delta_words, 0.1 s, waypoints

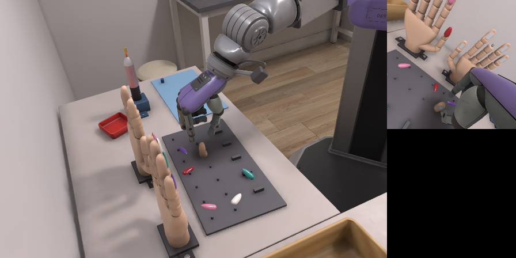R -31 444 553, 0 100 0, -95 0 -32, 10, tips 15 27 122, 15 68 123, 6 36 87, -8 31 78, -18 32 70. Base. Camera 1312, -7 61 79, 99 11 0

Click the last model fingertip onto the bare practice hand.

R down 8 close 1t500500500i500500500m500500500r500500500l500500500 B500500500
